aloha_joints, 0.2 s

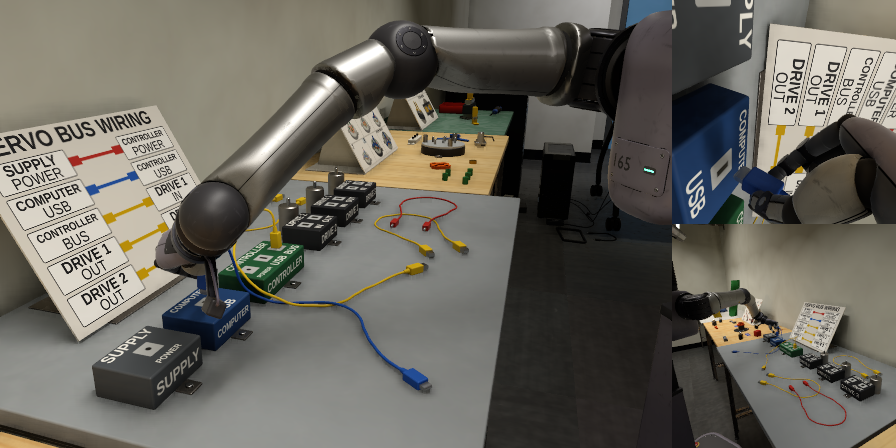R joints 99 1 33 52 83 82 -118, 607 -190 907, -36 -67 -65, 89 -45 -2, 6, tips 15 26 104, 13 50 106, 6 38 52, -8 37 47. Torso joints 791. Base. Camera 560 538 1209, -18 -93 -31, -98 19 0
[1.721, 0.015, 0.572, 0.912, 1.450, 1.427, -2.056, 0.07, 0.015, 0.026, 0.104, 0.013, 0.050, 0.106, 0.006, 0.038, 0.052, -0.008, 0.037, 0.047, 0.791, 0.000, 0.000, 0.000]

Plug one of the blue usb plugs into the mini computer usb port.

[1.714, 0.000, 0.557, 0.917, 1.431, 1.416, -2.167, 0.00, 0.015, 0.037, 0.101, 0.015, 0.039, 0.102, 0.006, 0.038, 0.052, -0.008, 0.037, 0.046, 0.791, 0.000, 0.000, 0.000]
